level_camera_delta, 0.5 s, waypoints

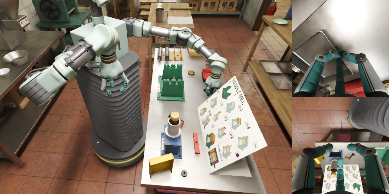R -148 512 590, 0 100 0, 58 0 82, 44, tips 0 -30 147, 26 15 147, -26 15 147. L 406 830 883, 0 100 0, -99 0 12, 0, tips 0 7 146, 5 -5 145, -4 -5 145. Base. Camera 853, -2 69 72, 100 3 0

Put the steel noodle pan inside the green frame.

R500500501500500500501t500500500i501500500m499500500 L372358522500517500554t500465471i462524455m537524454 B500500500
